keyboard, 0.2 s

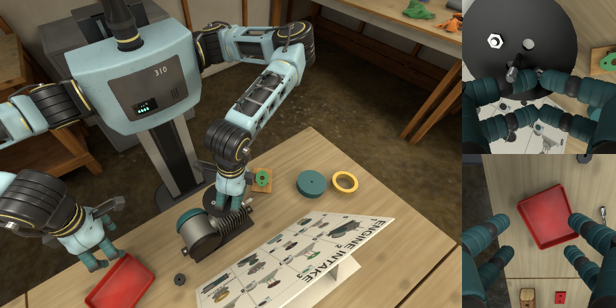R -309 507 151, 1 100 0, 55 0 -84, 54, tips 18 -35 131, 19 35 131, -19 34 131, -19 -35 131. L -28 541 274, 0 100 0, 31 0 95, 1, tips 19 8 109, 19 -9 109, -19 -7 109, -19 7 109. Base. Camera 723, -5 79 61, 100 7 0

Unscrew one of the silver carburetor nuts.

L> w8 q25 x1 thumb 0 -6 -3 index 0 6 -4 middle 0 5 -4 ring 0 -5 -4
